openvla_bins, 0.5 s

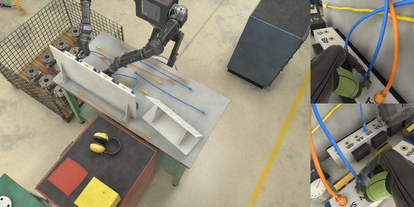R -558 -334 1908, -78 54 32, 62 73 27, 2, tips 12 34 124, 17 56 126, 7 45 63, -10 43 56, -22 42 51. L -375 -143 1988, -20 94 27, 78 32 -53, 2, tips 17 -34 124, 17 -57 125, 6 -45 63, -10 -43 56, -22 -42 51. Base. Camera 2550, 3 -48 -88

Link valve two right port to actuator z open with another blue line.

131 125 131 128 128 128 0 129 126 130 128 130 130 128 128 128 128 128 128 128 128 128 131 123 131 128 128 128 0 127 130 130 127 126 130 128 128 128 128 128 128 128 128 128 128 128 128
